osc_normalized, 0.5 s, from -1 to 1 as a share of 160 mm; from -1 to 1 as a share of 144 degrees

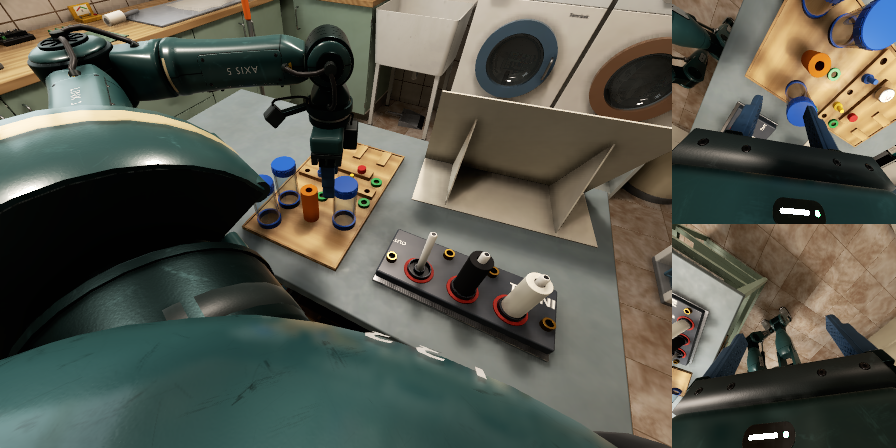R 327 -336 294, 1 -1 -100, -38 -92 1, 110. L 338 378 171, 0 0 -100, 72 70 0, 58. Base. Head 50 49. Camera 80 59 518, 42 50 -76, 76 -65 0

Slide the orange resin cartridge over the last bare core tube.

[0.000, 0.000, 0.000, 0.000, 0.000, 0.000, -1.00, -0.021, 0.380, -0.281, 0.000, 0.000, 0.000, -0.05, 0.000, 0.000, 0.000, 0.000, 0.000]
